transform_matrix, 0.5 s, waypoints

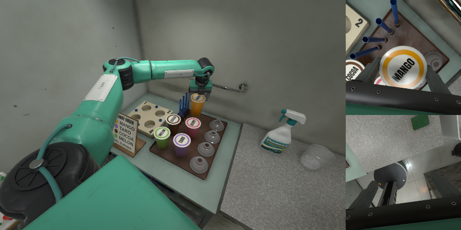R 489 -308 450, 0 0 -100, 0 -100 0, 110. L 719 369 220, 16 14 -98, 65 -76 0, 88. Base. Head 40 42. Camera 120 54 691, 57 48 -67, 64 -77 0
right matrix: 1.000 0.000 -0.002 0.489 0.000 -1.000 0.001 -0.308 -0.002 -0.001 -1.000 0.450; gripper: 0.110
left matrix: 0.742 0.651 0.160 0.719 0.637 -0.759 0.135 0.369 0.210 0.002 -0.978 0.220; gripper: 0.088
base: 0.000 0.000 0.000
head: 0.700 0.733

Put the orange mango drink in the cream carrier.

right matrix: 1.000 0.000 -0.001 0.489 0.000 -1.000 0.001 -0.307 -0.001 -0.001 -1.000 0.449
left matrix: 0.741 0.652 0.159 0.622 0.638 -0.758 0.134 0.403 0.208 0.003 -0.978 0.281; gripper: 0.083
